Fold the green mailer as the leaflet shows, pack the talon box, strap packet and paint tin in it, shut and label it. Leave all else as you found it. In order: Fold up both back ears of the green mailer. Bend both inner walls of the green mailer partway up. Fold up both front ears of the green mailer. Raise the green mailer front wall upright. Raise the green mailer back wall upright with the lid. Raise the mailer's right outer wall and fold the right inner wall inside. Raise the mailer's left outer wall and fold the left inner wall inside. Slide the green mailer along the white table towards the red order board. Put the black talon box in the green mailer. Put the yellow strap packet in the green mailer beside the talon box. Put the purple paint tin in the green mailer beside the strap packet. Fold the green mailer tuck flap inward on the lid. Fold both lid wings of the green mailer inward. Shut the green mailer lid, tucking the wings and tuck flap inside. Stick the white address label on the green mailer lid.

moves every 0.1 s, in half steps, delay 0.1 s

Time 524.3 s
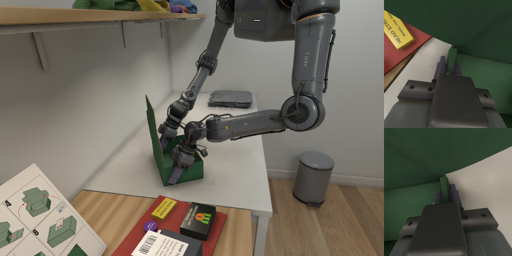C525 R459637490453587487470498595015e521555572 L478637431454587482467503594015e576557399

R503500499500500500540 L503500499500500500540
R500500500501500503540 L500500500499500502540
R500500500501500503540 L498500499499500502540
R500502500500500500530 L500502500499500502540
L499502502500498500540
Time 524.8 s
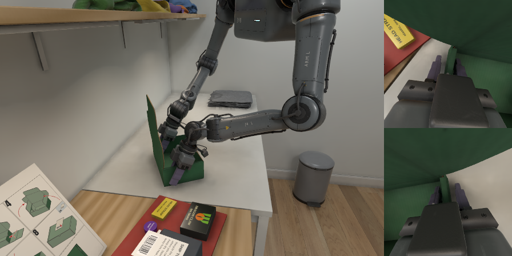C525 R459637489453587487470498595043e521555572 L478637431455587482468503595040e576557399

L499502502500500500539
hold
hold
hold
hold
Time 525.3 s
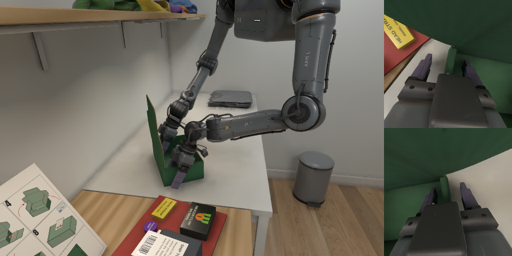C525 R459637489453588487470498595059e521555572 L478637431455587482468503595091e576557399

hold
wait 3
R503496499 L503496502
R506490501 L505488503
R510460504 L509458505
R511424505 L511420505
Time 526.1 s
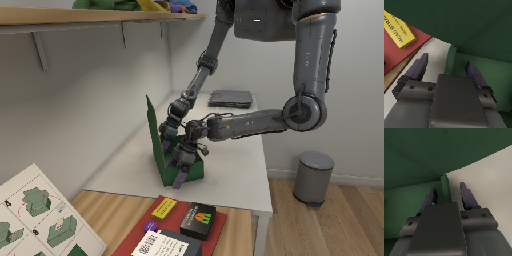C525 R461633490453587487470498595059e521554574 L479633432455587482468503595094e577557398

R506410518497498501500 L519402493500494500500
R499416537496498500500 L527406475499486502500
R487442560489496498500e544484558 L540432450500472504500
R474470576485492498500e549480558 L553460422500456507500
R478490562488494497500 L559478407500450507500
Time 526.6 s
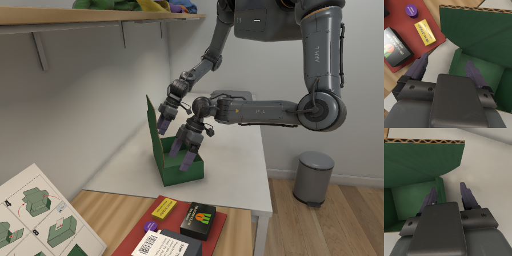C525 R459615502455587479466505594059e530550589 L488612422456586473449501586094e582550384

R490496527 L558486402499448506500
R499500502 L547494409503454502500
L528498424509462496500
L524504438512466491500
L516504437515468491500
